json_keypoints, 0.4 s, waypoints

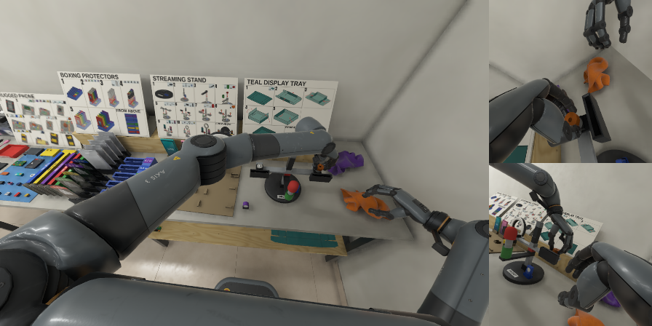R 430 -405 182, 32 50 -81, 82 28 49, 36, tips 17 20 124, 26 73 125, 6 73 125, -15 73 121. L 579 -263 179, 4 0 -100, -24 97 -1, 22, tips 17 -27 123, 25 -64 124, 6 -66 125, -14 -42 56. Head 6 50. Camera 127 7 707, 64 7 -77, 10 -99 0
{"right": {"points": [391.9, -464.0, 279.3, 406.9, -412.4, 168.5, 452.9, -396.8, 196.1], "thumb": [17.2, 20.4, 123.6], "index": [25.9, 72.9, 124.7], "middle": [5.6, 72.6, 124.6], "ring": [-14.9, 73.2, 121.2]}, "left": {"points": [574.0, -263.0, 299.2, 573.6, -242.8, 179.1, 583.5, -283.6, 179.5], "thumb": [16.6, -26.6, 123.4], "index": [25.1, -64.2, 124.2], "middle": [5.6, -65.8, 124.9], "ring": [-13.5, -42.5, 56.3]}, "head": [0.102, 0.873]}

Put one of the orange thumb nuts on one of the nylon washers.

{"right": {"points": [391.9, -463.9, 279.4, 406.8, -412.4, 168.5, 453.0, -396.7, 196.2], "thumb": [17.2, 20.8, 123.8], "index": [25.8, 72.7, 124.8], "middle": [5.6, 72.8, 124.7], "ring": [-15.4, 73.1, 121.2]}, "left": {"points": [574.2, -263.2, 305.1, 573.0, -239.5, 184.9, 584.6, -287.4, 185.5], "thumb": [16.6, -21.4, 123.5], "index": [25.7, -69.2, 124.4], "middle": [5.6, -70.9, 125.0], "ring": [-13.5, -42.0, 57.3]}}
